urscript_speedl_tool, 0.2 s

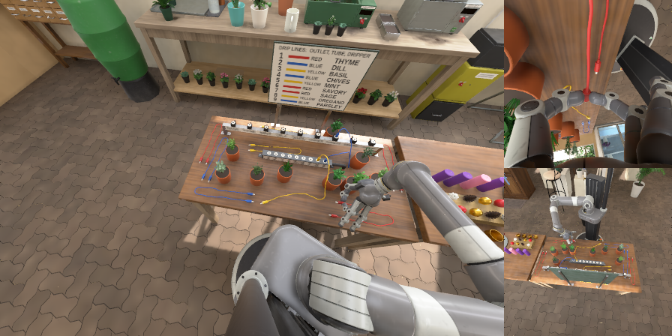R 422 762 237, -41 91 -9, -18 -18 -97, 6, tips 0 -18 158, 30 111 168, 0 12 160, -30 110 168. Base. Head 35 61. Camera 856, 0 87 49, 100 0 0

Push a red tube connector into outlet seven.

speedl(in_tool([-0.088, 0.043, -0.214, 0.04, 0.44, -0.05]), a=5)
rq_move(255)
set_thumb([0.000, 0.006, -0.005])
set_index([0.000, -0.007, 0.003])
set_middle([0.000, -0.010, -0.005])
set_ring([0.000, -0.007, 0.002])
set_base([0.000, 0.000, 0.00])
set_head([0.00, 0.00])
